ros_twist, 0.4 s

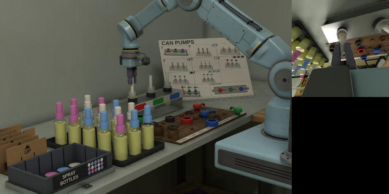R 689 41 947, 0 0 -100, 8 -100 0, 11. Base. Camera -595 1309 1298, 67 -71 -22, -73 -69 -2

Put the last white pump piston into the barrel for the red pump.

twist: {linear: {x: -0.001, y: 0.000, z: -0.024}, angular: {x: 0.00, y: 0.00, z: 0.00}}
gripper: {position: 0.008}
cmd_vel: {linear: {x: 0.000, y: 0.000}, angular: {z: 0.000}}
